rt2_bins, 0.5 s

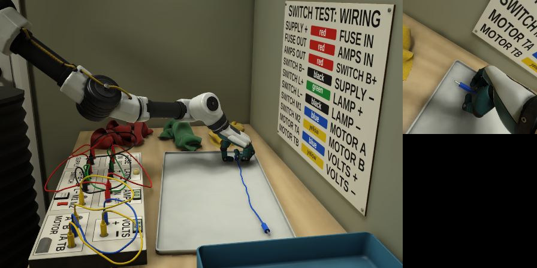R 411 -714 0, 8 4 -100, 43 -90 -1, 10, tips 17 29 107, 17 65 108, 6 43 74, -10 40 66, -22 39 60. Base. Camera -767 -1109 503, 87 38 -31, 40 -92 0

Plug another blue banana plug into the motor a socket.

0 128 128 128 128 128 128 245 128 131 128 128 123 128 128 128 128 128 128 128 128 128 128 128 128 128
